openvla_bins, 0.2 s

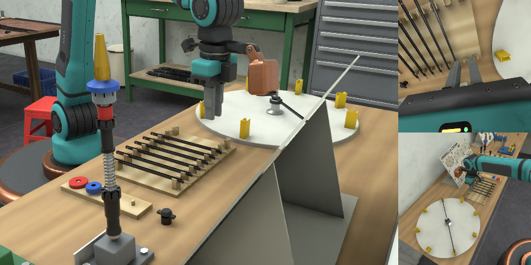R 31 -45 900, -2 92 40, 56 -32 76, 18. Camera 403, 2 -92 -39

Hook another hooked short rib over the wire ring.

120 150 124 128 122 124 42
